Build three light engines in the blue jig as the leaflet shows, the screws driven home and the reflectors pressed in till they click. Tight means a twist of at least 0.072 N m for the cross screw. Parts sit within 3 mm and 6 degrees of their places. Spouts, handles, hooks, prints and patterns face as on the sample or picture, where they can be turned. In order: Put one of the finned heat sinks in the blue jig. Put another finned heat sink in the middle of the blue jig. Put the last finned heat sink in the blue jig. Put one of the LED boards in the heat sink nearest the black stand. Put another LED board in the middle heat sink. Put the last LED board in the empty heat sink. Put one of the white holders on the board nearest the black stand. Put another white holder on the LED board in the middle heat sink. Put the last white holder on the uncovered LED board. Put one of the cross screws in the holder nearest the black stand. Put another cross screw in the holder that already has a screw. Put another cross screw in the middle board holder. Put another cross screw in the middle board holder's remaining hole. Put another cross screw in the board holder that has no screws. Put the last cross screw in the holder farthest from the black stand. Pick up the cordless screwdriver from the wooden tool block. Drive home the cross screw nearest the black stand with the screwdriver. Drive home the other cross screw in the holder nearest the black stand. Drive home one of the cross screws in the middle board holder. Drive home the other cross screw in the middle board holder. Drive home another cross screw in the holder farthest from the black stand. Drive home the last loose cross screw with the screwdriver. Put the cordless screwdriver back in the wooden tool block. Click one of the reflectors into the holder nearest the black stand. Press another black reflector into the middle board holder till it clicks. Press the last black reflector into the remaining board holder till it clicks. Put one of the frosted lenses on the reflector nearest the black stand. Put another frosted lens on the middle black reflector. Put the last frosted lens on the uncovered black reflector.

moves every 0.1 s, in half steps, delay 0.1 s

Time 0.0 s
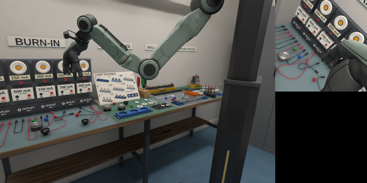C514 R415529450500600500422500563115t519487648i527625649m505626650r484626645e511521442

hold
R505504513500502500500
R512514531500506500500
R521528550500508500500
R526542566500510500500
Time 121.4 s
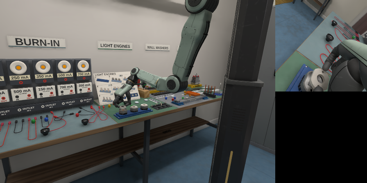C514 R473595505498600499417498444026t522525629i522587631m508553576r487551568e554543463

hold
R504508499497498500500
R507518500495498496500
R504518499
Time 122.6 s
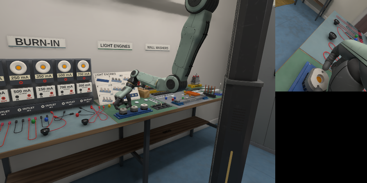C514 R474599505500600496418498443028t522523629i522589631m508553579r487550570e553543464

Rt500500499m500500507r500499507
Rm500499506r500499506
hold
R502498499m500500502
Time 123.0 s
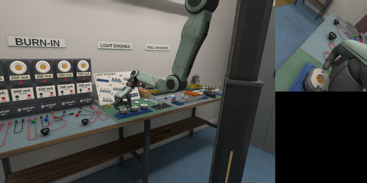C514 R474599505500600496418498443028t522523628i522589630m508552588r487548578e553543464

R504486502500502500500
R511472509500506500500t500501500i500499500
R532464524498512501500t500504500i500495500
R553462541500520503500t500508500i500492500
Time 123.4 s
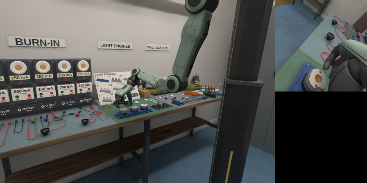C514 R476595506499600496416498446028t522524628i522589630m508552589r487548579e554543463

R568468555500524503500t500510500i501490500
R577476561498526501500t500510500i501490500
R581484563500526500500i501495500
R580488566501526502500t500505500i501495500
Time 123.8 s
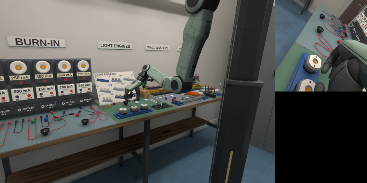C514 R491588518496600496408495462010t522535629i523577630m508552589r487548579e560544462

R580492566500526500500i500499500
R583496566500526500500t500495499i500497499
R583498566500528500500t500496500i500499500
R583502566503528500500t500501501i500498501
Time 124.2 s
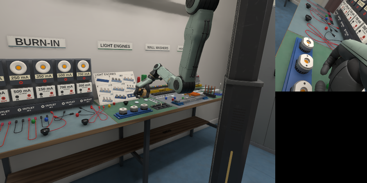C514 R509587532494600496402493482008t522536628i524574630m508552589r487548579e564544463

R580504566503526500500t500503501
R580506566502526499500t500504500i500499500
R582510567502528499500t500500499i500498499
R582512567503528500500t500502498i501496498m500500498r500500499
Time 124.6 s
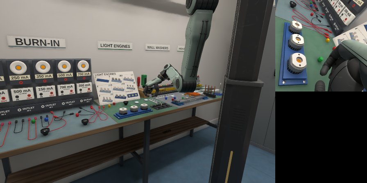C514 R527587547492600499400492502005t522539629i524573631m508552589r487548579e568544466

R580516566503526500500t500502500i500500501m500500501r500500501
R579520564503526500500t500501500i500499500m500500501r500500501
R581524563502528499500t500501501i500502501
R579528564502528499500i500501500
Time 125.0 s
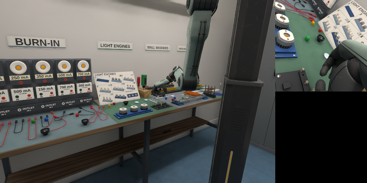C514 R545591561490600501403490522003t522540628i524571630m508552589r487548580e572542472

R573536559503526500500
R567542553503524500500
R552538542503520500500
R534532527502514499500
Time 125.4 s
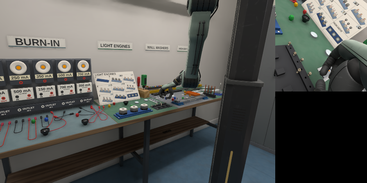C514 R560599573489599503409489540003t522540629i524572631m508552589r487548580e577540479

R516518513503508498500
R502506503
hold
hold
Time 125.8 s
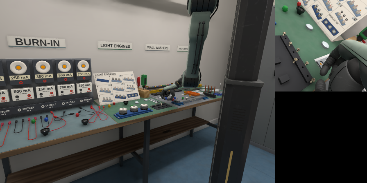C514 R563602576490599505411489545003t522540629i524572631m508552589r487548580e579539481

R494510495499500498500
R490520490
R493522493
R498516497
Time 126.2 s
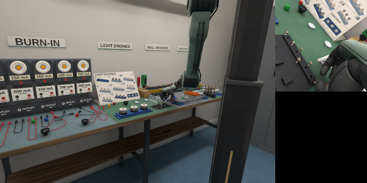C514 R562605574491599505411490545003t522540629i524572631m508552589r487548580e578540480

R500508500
hold
hold
Rt500502500i500498500
Rt500505500i501495500
